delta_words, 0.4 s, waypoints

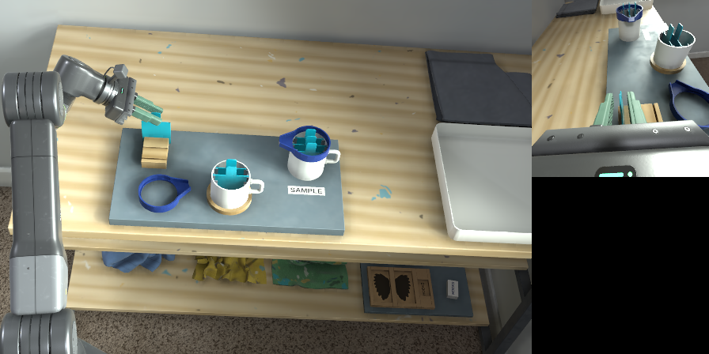R -145 1382 1241, 84 54 0, 0 0 -100, 22. Base. Camera 1512, 7 79 61, 100 -9 0

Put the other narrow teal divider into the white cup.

R right 0 tipaway 0 close 22 B500500500
